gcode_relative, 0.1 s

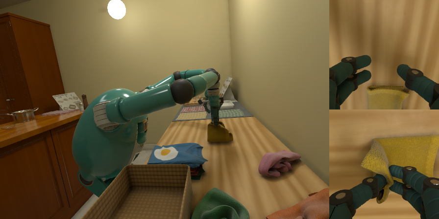R 539 45 884, -1 -1 -100, 2 100 -1, 1, tips 0 -4 145, 12 14 147, -12 13 146. L 536 278 900, 0 0 -100, 100 -2 0, 35, tips 0 26 145, 12 -26 147, -12 -25 147. Base. Camera 512 -887 1156, -24 95 -18, 97 22 -12

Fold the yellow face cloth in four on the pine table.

T1 G91 G1 X0.9 Y9.4 Z-0.6 A0.0 B0.0 C0.0 S0.0
